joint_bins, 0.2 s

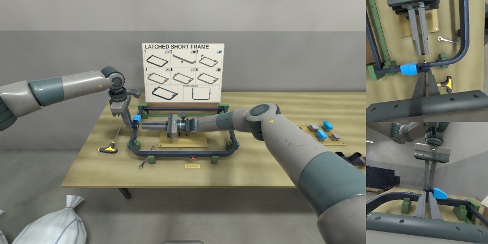R joints 74 7 -123 59 -134 -49 35, 661 194 84, 1 100 0, 100 -1 0, 9. L joints 85 41 -94 90 -94 83 -41, 659 269 89, 0 0 -100, -100 0 0, 8. Torso joints 716. Base. Head 0 45. Camera 138 2 638, 70 0 -71, 0 -100 0

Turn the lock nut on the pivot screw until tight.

128 126 128 127 128 129 128 1 128 128 128 128 128 128 128 0 128 128 128 128 128 128
